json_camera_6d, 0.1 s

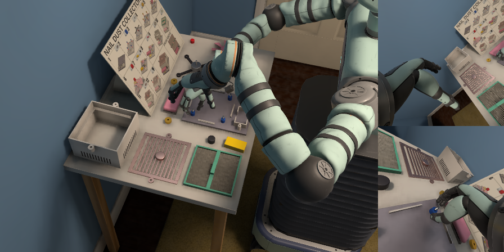R 15 -59 1483, -4 67 74, -94 22 -26, 28, tips 13 19 105, 20 60 106, 6 60 106. L 11 -62 1058, 0 62 78, 96 22 -17, 81, tips 13 10 103, 18 -89 104, 3 -90 105. Base. Camera 1166, 1 -62 -78
{"right": {"position": [0.015, -0.059, 1.483], "rotation": [0.339, 0.704, -0.624, -0.940, 0.223, -0.258], "gripper": 0.028, "thumb": [0.013, 0.019, 0.105], "index": [0.020, 0.060, 0.106], "middle": [0.006, 0.060, 0.106]}, "left": {"position": [0.011, -0.062, 1.058], "rotation": [0.278, -0.753, 0.597, 0.961, 0.220, -0.170], "gripper": 0.081, "thumb": [0.013, 0.010, 0.103], "index": [0.018, -0.089, 0.104], "middle": [0.003, -0.090, 0.105]}, "base": [0.000, 0.000, 0.000]}

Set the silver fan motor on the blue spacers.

{"right": {"position": [0.015, -0.063, 1.481], "rotation": [0.326, 0.707, -0.627, -0.944, 0.214, -0.250], "gripper": 0.029, "thumb": [0.013, 0.018, 0.105], "index": [0.020, 0.061, 0.106], "middle": [0.006, 0.060, 0.106]}, "left": {"position": [0.010, -0.062, 1.057], "rotation": [0.277, -0.752, 0.598, 0.961, 0.220, -0.169], "gripper": 0.081, "thumb": [0.013, 0.010, 0.103], "index": [0.018, -0.089, 0.104], "middle": [0.003, -0.090, 0.105]}, "base": [0.000, 0.000, 0.000]}
